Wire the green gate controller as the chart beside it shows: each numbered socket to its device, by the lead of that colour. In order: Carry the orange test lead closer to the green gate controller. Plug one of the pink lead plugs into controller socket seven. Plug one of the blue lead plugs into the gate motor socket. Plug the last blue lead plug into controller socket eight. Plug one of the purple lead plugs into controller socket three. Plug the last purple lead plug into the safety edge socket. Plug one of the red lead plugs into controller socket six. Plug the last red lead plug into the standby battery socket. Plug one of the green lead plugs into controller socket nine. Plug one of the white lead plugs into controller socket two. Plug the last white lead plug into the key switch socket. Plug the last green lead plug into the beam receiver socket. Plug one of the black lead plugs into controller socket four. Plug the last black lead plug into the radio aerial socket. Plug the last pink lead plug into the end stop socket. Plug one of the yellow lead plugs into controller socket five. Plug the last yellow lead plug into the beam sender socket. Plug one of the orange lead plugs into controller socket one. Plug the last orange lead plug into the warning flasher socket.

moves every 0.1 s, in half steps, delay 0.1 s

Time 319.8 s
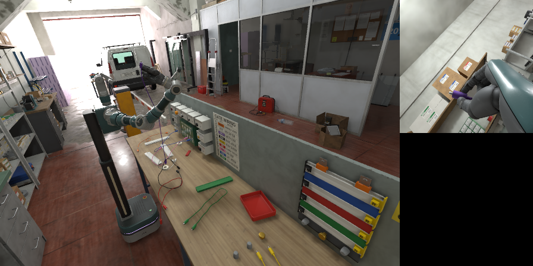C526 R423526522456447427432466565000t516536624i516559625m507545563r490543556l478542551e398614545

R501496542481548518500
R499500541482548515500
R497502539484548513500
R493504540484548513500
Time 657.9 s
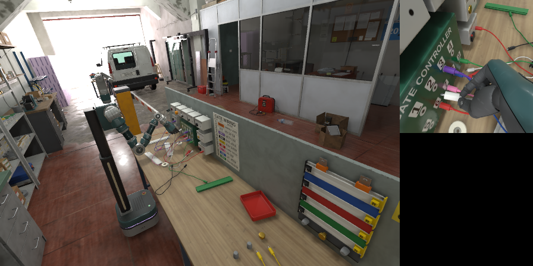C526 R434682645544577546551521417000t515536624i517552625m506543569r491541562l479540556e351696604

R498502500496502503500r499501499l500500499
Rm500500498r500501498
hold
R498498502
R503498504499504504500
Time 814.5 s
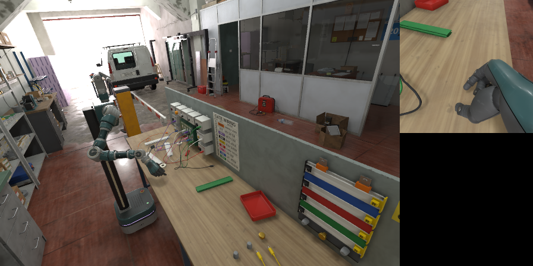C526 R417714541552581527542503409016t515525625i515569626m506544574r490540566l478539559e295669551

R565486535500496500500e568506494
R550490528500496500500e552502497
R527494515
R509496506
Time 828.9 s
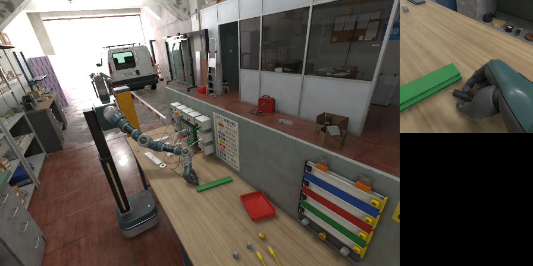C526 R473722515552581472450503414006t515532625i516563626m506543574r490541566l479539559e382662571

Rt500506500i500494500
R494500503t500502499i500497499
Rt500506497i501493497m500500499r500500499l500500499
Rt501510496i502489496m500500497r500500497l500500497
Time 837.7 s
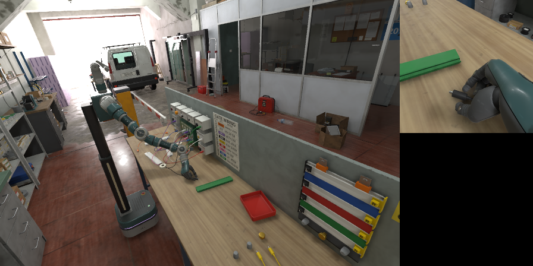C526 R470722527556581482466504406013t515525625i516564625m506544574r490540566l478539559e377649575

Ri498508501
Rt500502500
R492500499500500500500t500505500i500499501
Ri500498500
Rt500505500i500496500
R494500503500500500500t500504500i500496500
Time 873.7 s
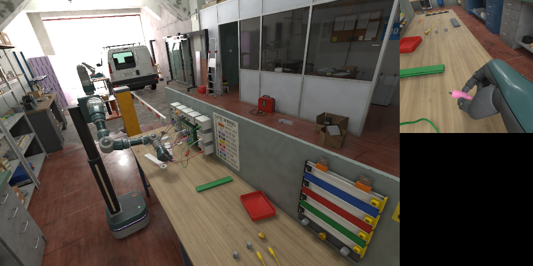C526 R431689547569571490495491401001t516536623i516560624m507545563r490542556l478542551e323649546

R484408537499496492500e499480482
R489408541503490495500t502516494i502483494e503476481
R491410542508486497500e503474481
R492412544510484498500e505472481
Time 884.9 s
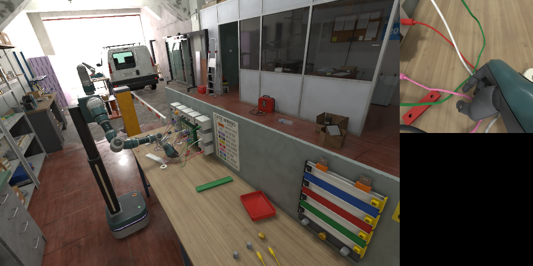C526 R433716601550578537530525408008t515530625i516563625m506544574r490540567l479539560e331660563

Rt500506500i500495500
Rt500505500i501493500
Rt500505500i501493500
Rt500505500i501493500
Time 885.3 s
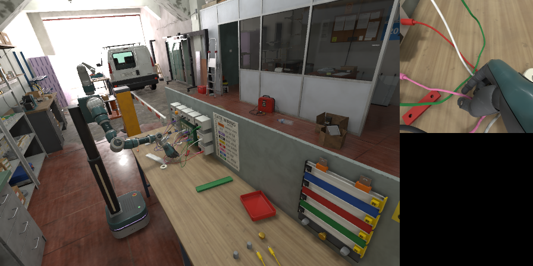C526 R433716601550578537530525408000t515537625i516558626m506544574r490540567l479539560e331660563

Rt500506500i501493499
Rt500508499i501492498
Rt500506499i500495499
Rt500508497i501490497m500500499r500500499l500500499
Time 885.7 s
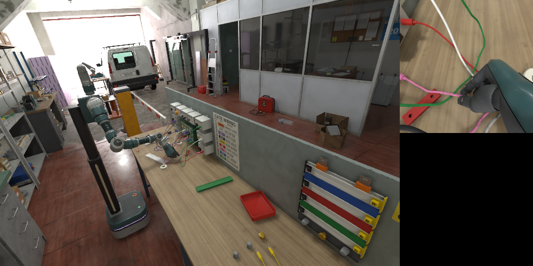C526 R433716601550578537530525408000t515540626i516555627m506544574r490540567l479539560e331660563

Rt501512495i503486495m500500497r500500497l500500497
Rt501514494i503483494
Rm500500497r500500497l501500497
Rm500500497r500500497l501501497
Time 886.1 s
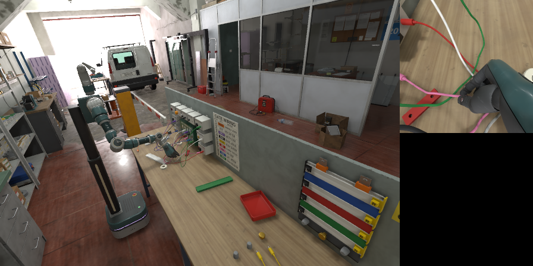C526 R433716601550578537530525408000t516540625i517553626m506544572r490540564l479539558e331660563

Rm500500497r500500497
Rm500500497r500500497l500500498
Rm500500497r500500497l500500498
hold
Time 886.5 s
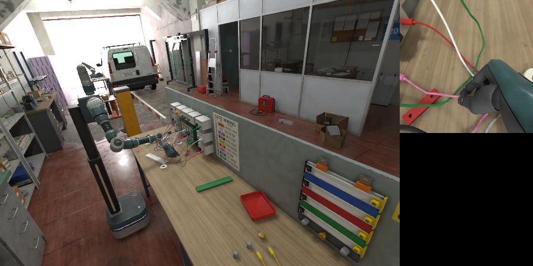C526 R433716601550578537530525408000t515540625i517552626m506544568r490540561l479540555e331660563

Rt500509497i501491497m500500501r500501500l500500501
Rt500500499i500501499m500500505r500500502l501499502
Rt500494499i499508499m500500506r499501505l500499505
Rt500493499i499509499m500500506
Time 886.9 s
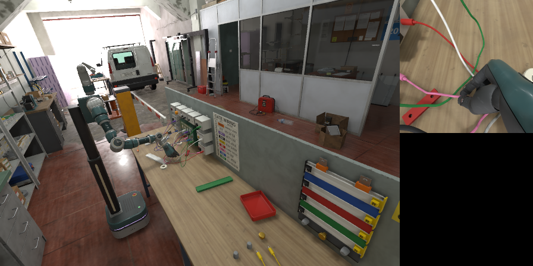C526 R433716601550578537530525408000t515539625i516553626m506544568r491540560l479539554e331660563

Rt500493500i499508499m500500502r500500504
Rt500497500i500504500m500500502r500500502l500500502
Ri500501501r500500502
Rt500501500i500499501
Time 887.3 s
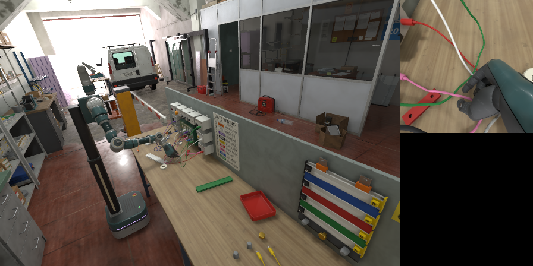C526 R433716601550578537530525408005t515532624i516562625m506544574r490540565l478539559e331660563

R496504501e504496497
R494508501t500502500i500497500
R494506501t500504500i500494500
Rt500504500
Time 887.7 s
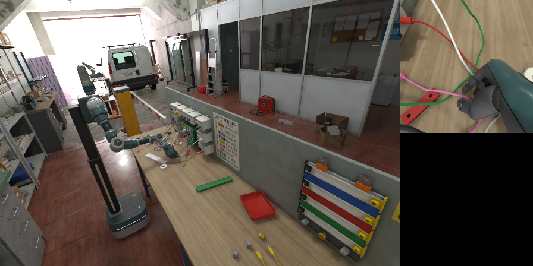C526 R433717601550578537530524408003t515533624i516560626m506544575r490540566l478539559e331659563

Rt500504500i501494500
Rt500504500i501494499
Rt500504500i501494499
Rt500504500i501495499
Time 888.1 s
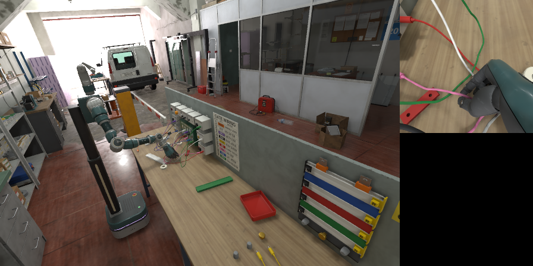C526 R433718601550578537530525408000t515538624i517553626m506544575r490540566l478539559e331660563

Rt500504500
Rt500506500i501495499
Rt500507499
Rt500505499i500496499
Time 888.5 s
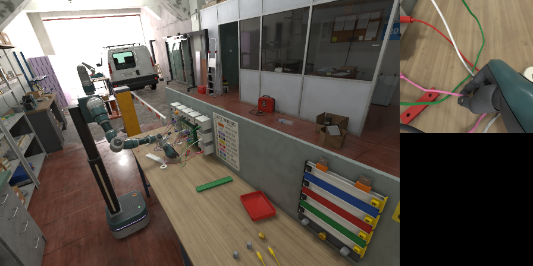C526 R433718601550578537530525408000t515539626i517552626m506544575r490540566l478539559e331660563

Rt501509497i501492497m500500498r500500499l501501499
Rt501513495i502487495m500500497r500500497l501500497
Rt501514495i502485495m500500497l501500497
Rt501513495m500500497r500500497l501500497
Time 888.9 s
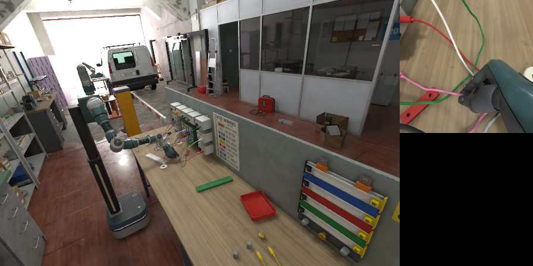C526 R433718601550578537530525408000t515542625i517552626m506544572r490540564l479539558e331660563

Rm500500497r500500497l501501497
Rm500500497
Rm500500497r500500497l500500498
Rm500500497l500500498
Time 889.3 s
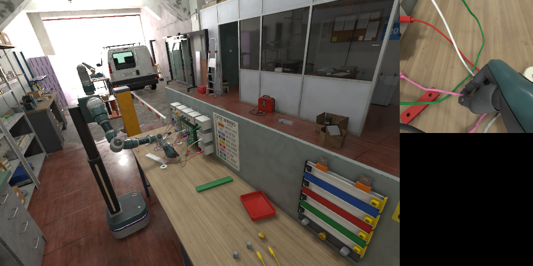C526 R433718601550578537530525408000t515540625i517551626m506544569r490540561l479540554e331660563

Rm500500497r500501497l500500498
Rm500500497l500501498
R498488498t502515495i503486495m500500497r500501498
R498466490i503485494m500501498r500501498l500501499
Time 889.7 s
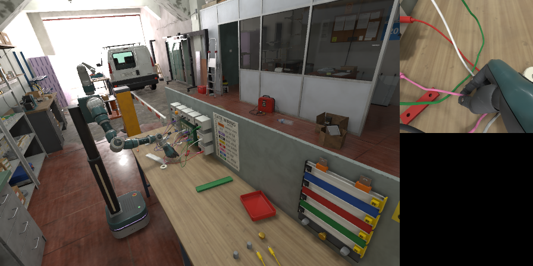C526 R433717601550578537530525408000t515540625i517551626m507544565r490541558l479540552e331660563

R499440482l500501499
R497418474500502498500m500501499r499501499
R497406470497504494500r499501499e504462457
R496402468495506493500
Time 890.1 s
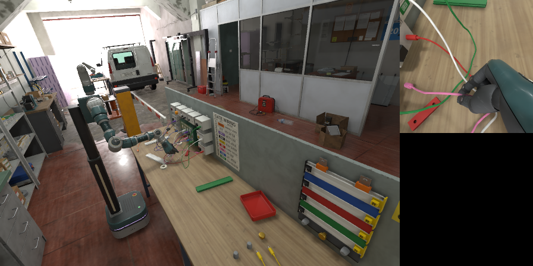C526 R433704596551578536529524407000t517540625i520551626m506545563r490542556l478541551e331656558

R496402468492508489500
R495402470492512487500r500501500
R494404467491514485500e503470473
R493410459491518485500e503468473
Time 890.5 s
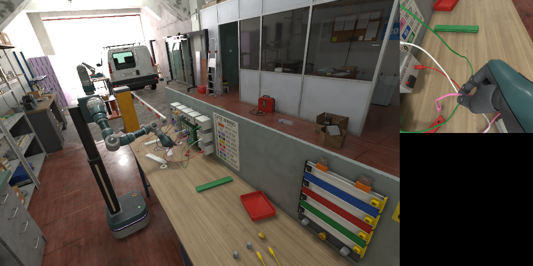C526 R433684590560575529524517405000t517540625i521551626m506545563r490543556l478541551e331649551

R492422445492524487500
R487440429494530491500
R485460415495534495500
R486474409497536496500e491486483
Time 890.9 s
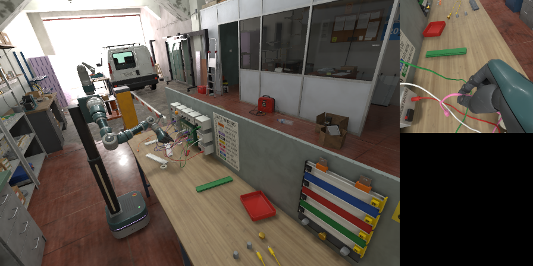C526 R431669576569571513508511401000t517540625i521551626m506545563r490543556l478541551e331644546

R487488405498536500500e493488485
R489500404498534502500e492490487
R494518408497526505500e490494490
R499538415497516507500e490496492
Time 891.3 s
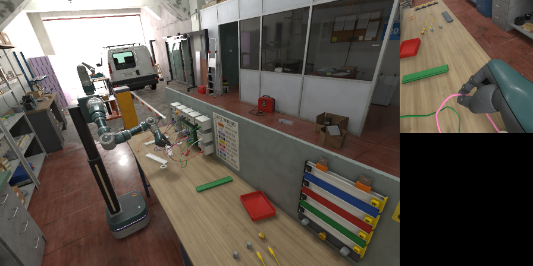C526 R430668555570571495483510402000t517540625i521551626m506545563r490543556l478541551e329641542

R499560427496506509500e489500494
R494576444496500511500e485506497
R480584465498498511500e480514500
R463586488497498509500e474522503
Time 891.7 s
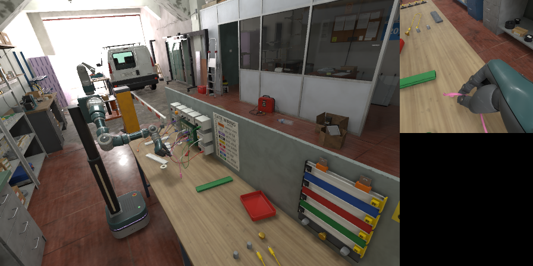C526 R429682541564576491479506402000t517540625i521551626m506545563r490543556l478541551e327641541

R450584503499498506500e469526506
R443586512499500506500e467528508
R444584514499500506500e469528510
R446584514501500506500e470528512
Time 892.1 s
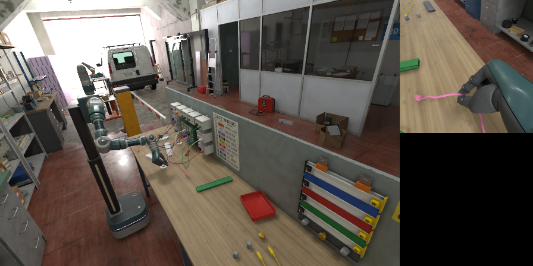C526 R420700541560579490479504402000t517540625i521551626m506545563r490543556l478541551e320646542

R447580511501500504500e470528512
R451574511e468530516
R459562509e468536524
R471544507e472532525
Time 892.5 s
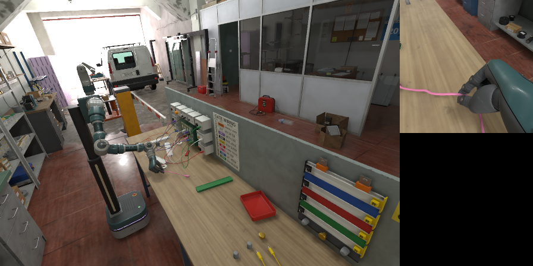C526 R410717543559581491479504402000t517540625i521551626m506545563r490543556l478541551e313653544

R483526505
R492510501
hold
R498498500
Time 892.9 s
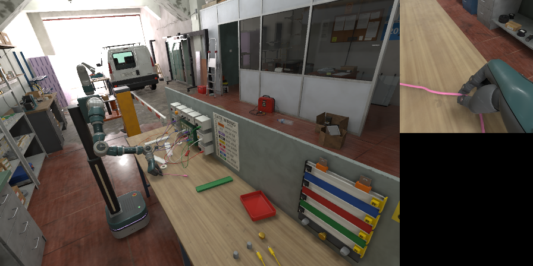C526 R407722544559581491479504402000t517540625i521551626m506545563r490543556l478541551e309657548

hold
hold
Rt499510496i498490496m500500502r500499501l500500501
Rt499498498i497502499m500499506r500498503l501499505
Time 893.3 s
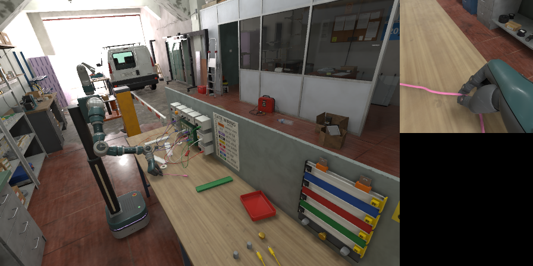C526 R407722544559581491479504402000t517540625i520551626m506545563r490543556l478541551e309657548

Rt499488499i496513500m500497508r500497507
Rt500486500i497517500m500499508r500499505l501498506
Rt499488501i497515500m500500506
Rt500495500i499507500m500500502r500500502l500499503
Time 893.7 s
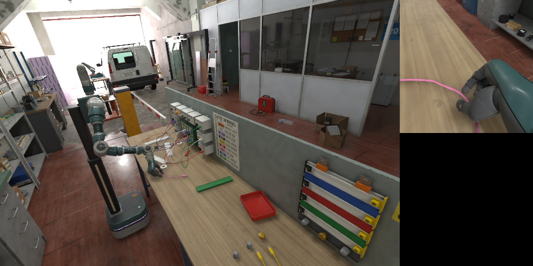C526 R407722544559581491479504402009t515529624i516564625m507543572r490541562l479540557e309657548

Ri500502500m500500502r500500502
Rr500500502
Rr500500502
hold
R512488500
R528474497r500500501
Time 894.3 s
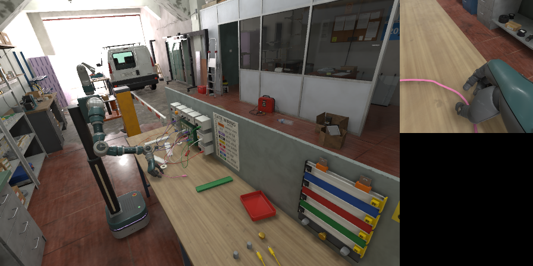C526 R407722544559581491479504402014t515526624i515568625m507543574r490540565l478539559e309657548

R554474494500502500500
R574484493500504502500
R588492492
R590492492500504500500
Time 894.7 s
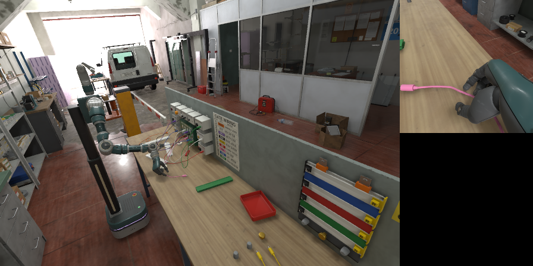C526 R419717542558581490478504403014t515526624i515568625m507543574r490540566l478539559e317657551

R588492490
R586490491500504500500
R570490494
R552492497498502500500
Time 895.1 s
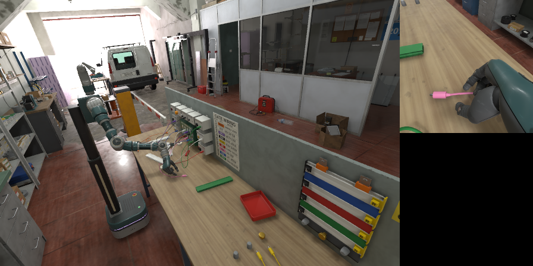C526 R439716540557581489475504403014t515526624i515568625m507543574r490540566l478539559e334656562

R528494497
hold
hold
hold
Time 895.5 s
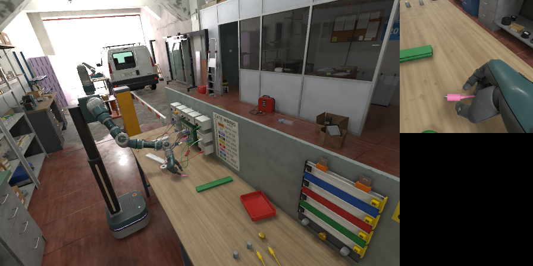C526 R444716540557581488475503403014t515526624i515568625m507543574r490540566l478539559e342654567

R498500498500494498500t500501500i500499500
R501502496500484498500t500502500i500497500m500500499
R503504493500474498500t500506499i500493499m500500498r500500498l501500499e489492472
R504504491500470498500t499500500i500499500m500501500r500499500l500500501
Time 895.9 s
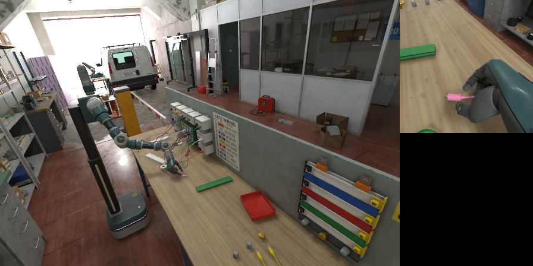C526 R445716539558581492482503402012t516528624i515566625m507543574r490540566l478539559e341654566

R506510491498468498500t500504499i500496499m500501500r500500499l501500500
R506514491498468498500t500498501i500503501m500500501r500500501l500500501
R505522495500478500500
R504524499
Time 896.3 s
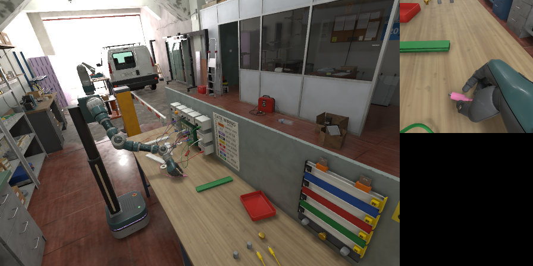C526 R447719537559580504504502400009t515529624i515564625m507544574r490540566l479539559e338653560

R503518504
R498512502
hold
Ri499500500
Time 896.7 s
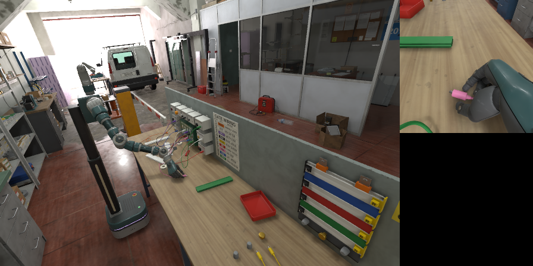C526 R448722537559580505506502400011t515528625i516566626m507543574r490540566l479539560e340653563

hold
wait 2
R494502503t500504500i500497500
Rt500506500i500495500
Ri500494500
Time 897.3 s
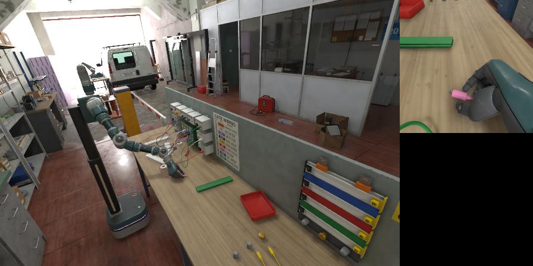C526 R448722537559580505506502400009t515530625i515565626m507543574r490540566l479539560e340653563

R494502503t499505500i500493500
Rt500505500i501492500
Rt500503500i501495499
Rt500504498i501492497r500500499l500500499
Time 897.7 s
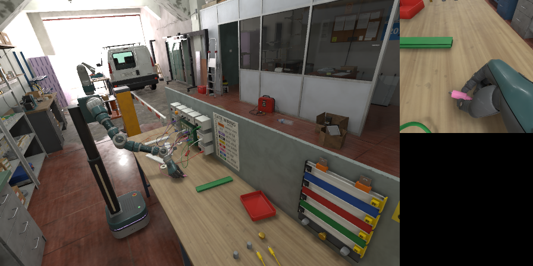C526 R448722537559580505506502400002t515534625i516561627m507543574r490540566l479539560e340653562

Rt500509497i501489496m500500497r500500497l500500498
Rt501512495i502487495l501500497
Rm500500497r500500497l501501497
Rt501513496i502487496m500500497r500500497
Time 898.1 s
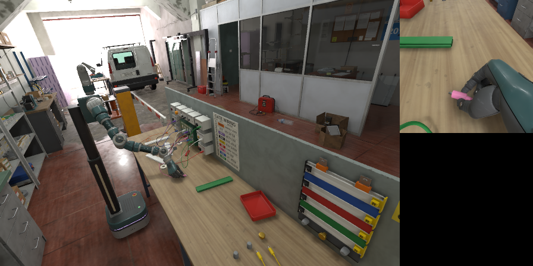C526 R448722537559580505506502400001t515534624i516559626m507543572r490540563l479539557e340653563

Rt501512497m500500497r500500497l501501498
hold
Rt501509498i501490497m500500498r500500498l500500499
Rt500503499i500497499m500500501r500500501
